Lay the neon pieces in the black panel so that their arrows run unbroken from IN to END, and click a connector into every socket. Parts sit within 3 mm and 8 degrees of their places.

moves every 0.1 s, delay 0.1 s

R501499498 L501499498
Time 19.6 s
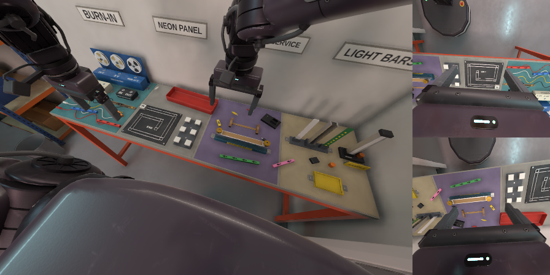C557 R520579328500600500406500535110e554485255 L421579323500600500407500536110e392501254

R501497498 L501496498
R501490499e499492502 L500490499e500491502
R501482499e499483502 L500482499e500482503
R500477498e499479501 L501477498e500478502
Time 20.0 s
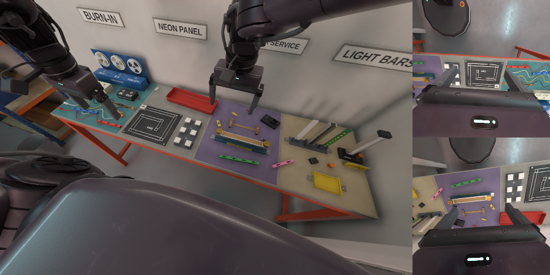C557 R520578328500600500406500535110e554486255 L420579323500600500407500536110e392502254

R500474498e498480500 L501474498e502478501
R501476498e499481501 L501476498e501479502
R501480498e499481502 L501480499e500480503
R501483499e499482503 L501483499e499481503
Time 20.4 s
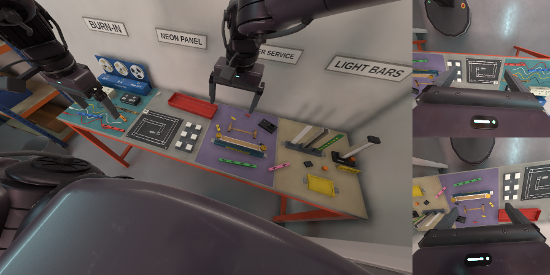C557 R520577328500600500406500535110e554486254 L421577323500600500407500536110e393501253

R501488499e499484505 L500488499e498484503
hold
L501499498
hold
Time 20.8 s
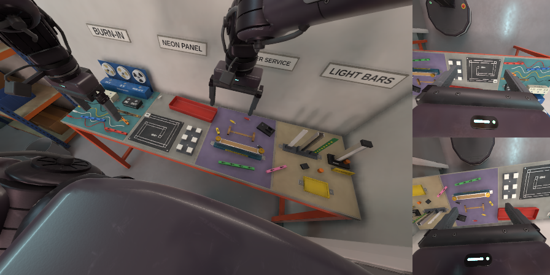C557 R520579328500600500406500535110e554485255 L420580324500600500407500536110e392501254

hold
hold
B500501500
B501505500
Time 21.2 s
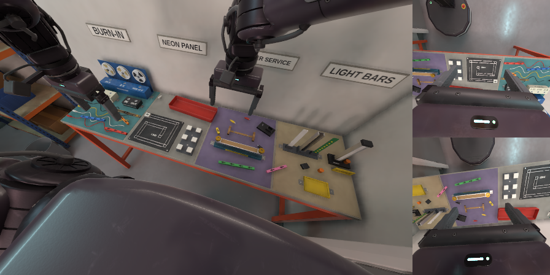C557 R520579328500600500406500535110e554485255 L421579323500600500407500536110e392501254

B503511500
B504518500
B505524500
B507530500
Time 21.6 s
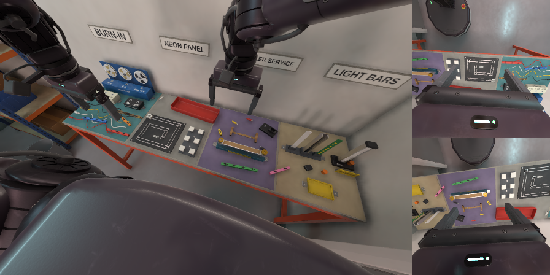C557 R519579328500600500406500535110e554485255 L420579324500600500407500536110e392501254

B508536500
B509541500
B509544500
B510547501
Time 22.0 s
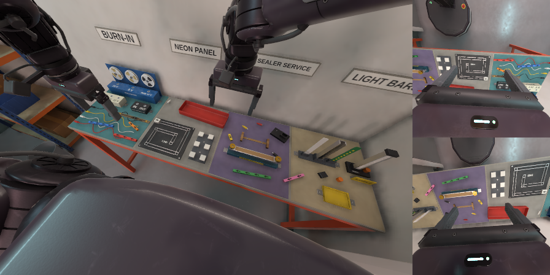C557 R520579328500600500406500535110e556485254 L420579324500600500407500536110e394501253

B511551501
B512553500
B512554500
B512554500
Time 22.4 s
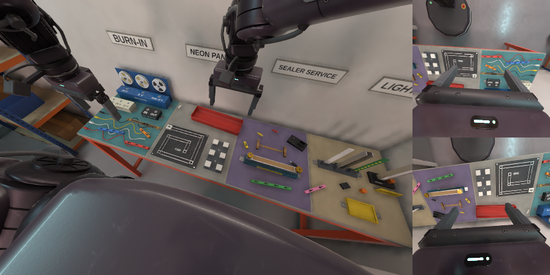C557 R520579328500600500406500535110e557485254 L420579324500600500407500536110e395501252

B512555500
R501499498 B512553500
B511551500
B511549500
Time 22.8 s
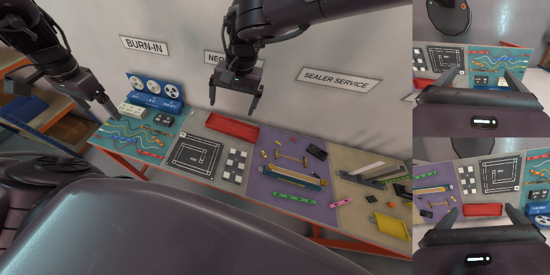C557 R520579328500600500406500535110e557485253 L421579323500600500407500536110e395501252

B510546500
B509542500
B508537500
B507532500
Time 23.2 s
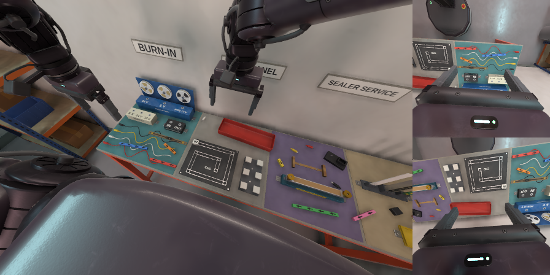C557 R520579328500600500406501535110e557485253 L421579323500600500407500536110e394501252

B506526500
B505520500
B503514500
B501508500
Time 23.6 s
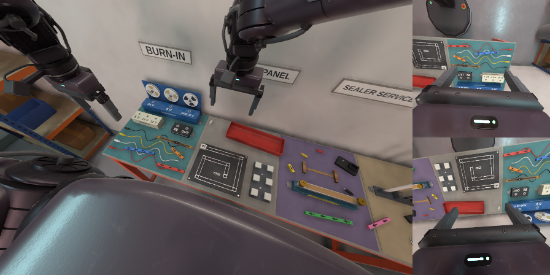C557 R520579327500600500406501535110e556485254 L421579323500600500407500536110e394501253

hold
hold
hold
hold
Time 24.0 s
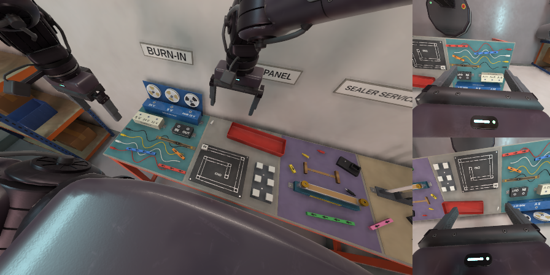C557 R520579328500600500406500535110e555485255 L421579323500600500407500536110e392501254

L499500500
hold
hold
hold
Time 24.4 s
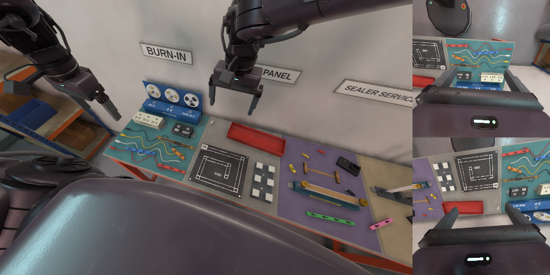C557 R520579328500600500406501535110e554485255 L420579323500600500407500536110e392501254

hold
hold
R504496498500502500500 L500502499500501500460
R509492496500505500500 L500507500500503500460
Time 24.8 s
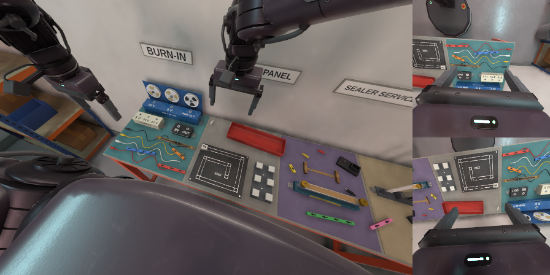C557 R520579328500600500407500536110e554485255 L420579323500600500407500536110e392501254

R521491491500513500500 L499518501500508500460
R534492486500521500500 L499528501500514500500
R547494482500529500500 L499535503501521500460
R554498480500534500500e547502488 L498538505501526500460
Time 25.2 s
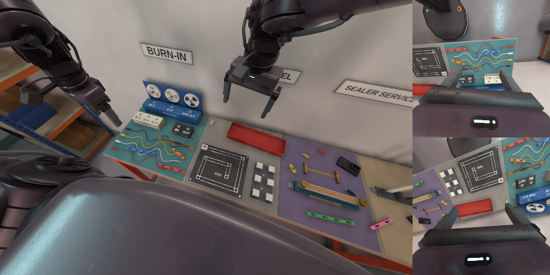C557 R532575324500600500418500558110e561483250 L420589325500600499414501551080e390503257

R557499479500536500500e558511493 L497540505501528500460
R557500479500536500500e558518492 L497541506501529500473
R557500479500536500500e556523490 L496541506500530501500
R557500478500536499500e550524486 L495541505501530501500
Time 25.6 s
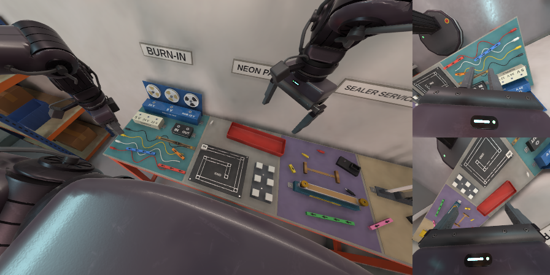C557 R556575315499600500461499592110e584487245 L418608328500600500444501583032e387507265

R557499478499536499500 L496540505501530500500
R556499478499535499500 L496540505501530500500
R549499481500531499500 L496540505501529500500
R540500485500526500500 L496541505500527500500
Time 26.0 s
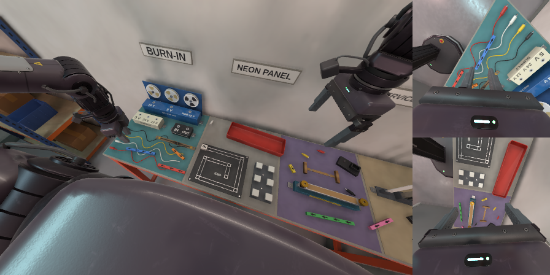C557 R580575306500600500514500599110e602495235 L416627331500600500487500599032e386513275

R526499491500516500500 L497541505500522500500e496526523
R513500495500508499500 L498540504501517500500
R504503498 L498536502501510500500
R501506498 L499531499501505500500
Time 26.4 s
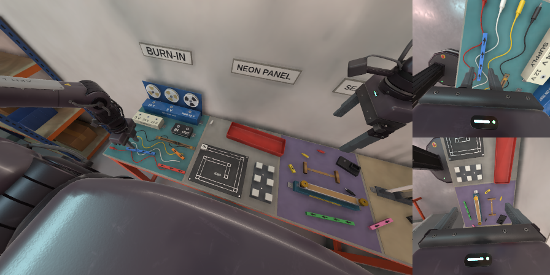C557 R590575302500600500535500593110e607498229 L414645333500600499518501598032e384525285

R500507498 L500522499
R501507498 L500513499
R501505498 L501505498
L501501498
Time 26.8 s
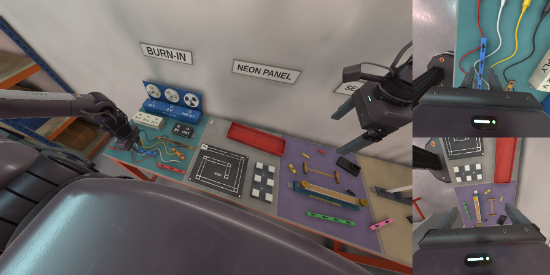C557 R590579302500600500535500594110e609499229 L414655333500600500521500598032e382534287

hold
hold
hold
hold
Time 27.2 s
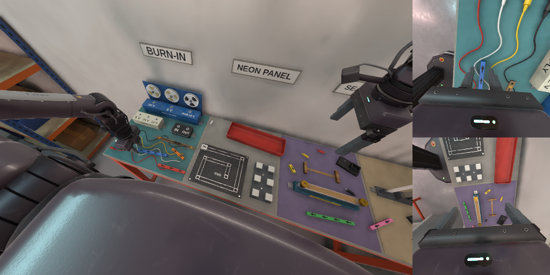C557 R590579302500600500535500594110e609500229 L414655333500600500521500598032e382535287

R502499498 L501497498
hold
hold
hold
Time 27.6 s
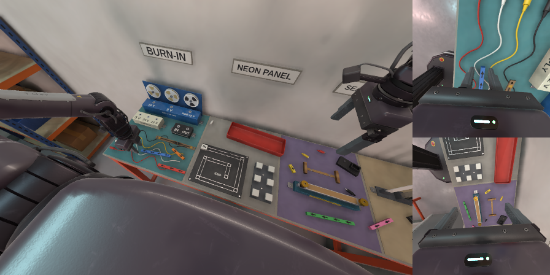C557 R590579302500600500535500594110e609500229 L415654333500600500521500598032e382534287

R500500498
hold
L502498498
L506495498
L515495497
L528497494
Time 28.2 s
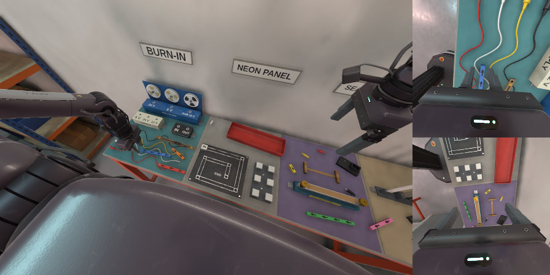C557 R590579302500600500535500594110e609500229 L416653333500600500520500598032e382534287

L536499492
L538499493
L530499494
L518499496
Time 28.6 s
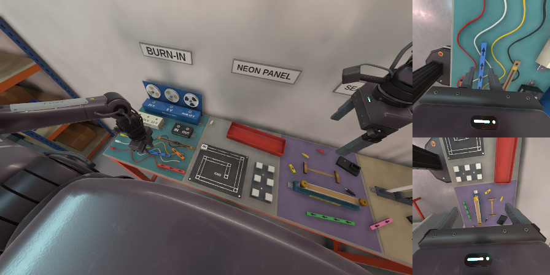C557 R590579302500600500535500594110e609500229 L432653330501600500521500598032e380549287

L509500498
L503503498
L500504498
hold
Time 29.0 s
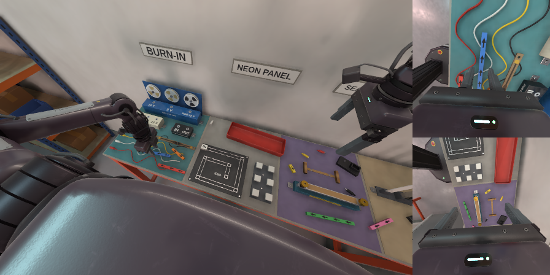C557 R590579302500600500535500594110e609500229 L435654330500600500521500598032e381560286

hold
hold
L500502498
L499505498
L499511499
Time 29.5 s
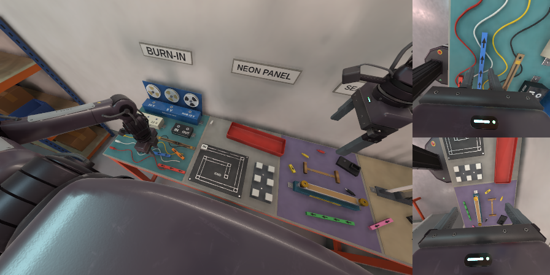C557 R590579302500600500535500594110e609500229 L435655330500600500521500598032e381561286

L499515499500501501500
L500513499
L500507499500500500477
L500502499
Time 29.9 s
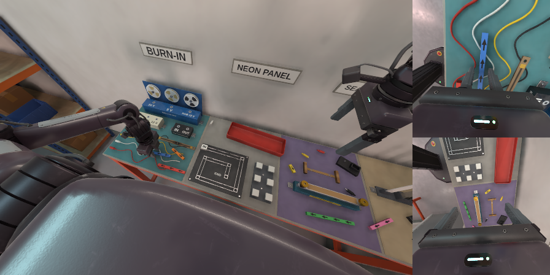C557 R590579302500600500535500594110e609500229 L435661330500600500521500598032e382566286

L500500498
hold
hold
hold
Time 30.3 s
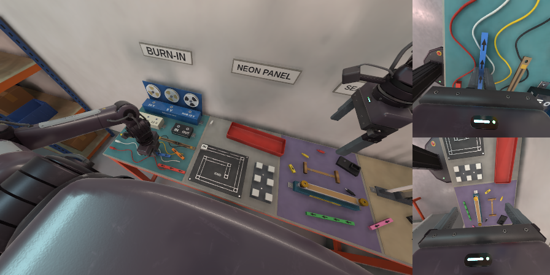C557 R590579302500600500535500594110e609500229 L435662329500600500521500598011e382567285

L500498499
L500494499
L500489499
L503479497
L507471495
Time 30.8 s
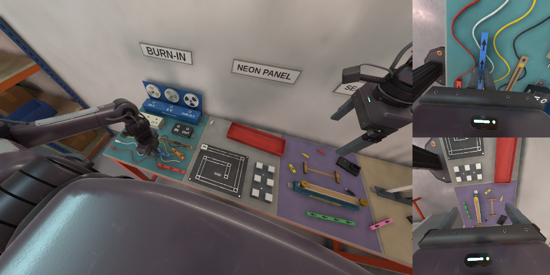C557 R590579302500600500535500594110e609500229 L435658329500600500521500598011e382565286

L518476489e502500505
L529485484500501500500e508518509
L533493483e511522513
L531498484500501500500e513514518
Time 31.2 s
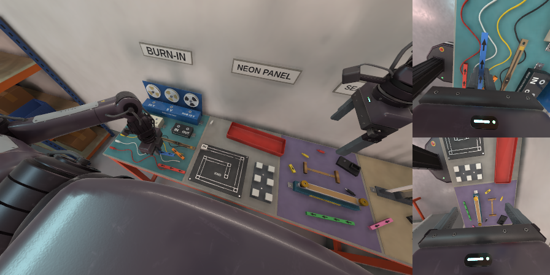C557 R590579302500600500535500594110e609500229 L445649325500600500522500598011e382564288

L530500484500501500500e514506522
L531499483500501500500e517503525
L532499483500502500500e520502528
L533499482500502500500e524502530
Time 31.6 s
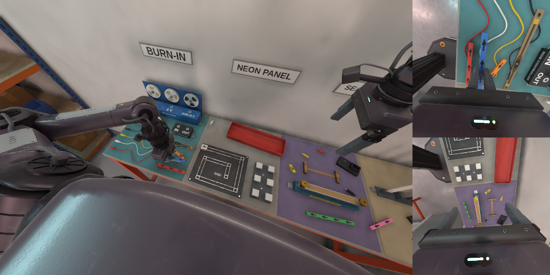C557 R590579302500600500535500594110e609500229 L458650318500600500524500597011e388568297

L538499480500503500500e531501535
L546499476500503500500e543500542
L550499474500503500500e555498544
L552499473499503500500e564495541
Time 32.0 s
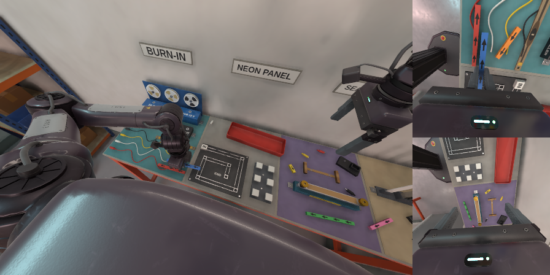C557 R590579302500600500535500594110e609500229 L477649308500600500528500596011e403568313

L553499472499503500500e571489536
R500499498 L552499471500503500500e576482529
L548499474e575476519
L540499477500501500500e563477510
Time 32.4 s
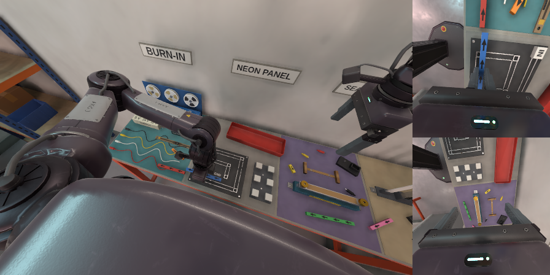C557 R590579302500600500535500594110e608500229 L500649296500600500532500595011e434563328

L530500483e544483504
L517503490499501499500e524491500
L506507495e512498498
L500512498
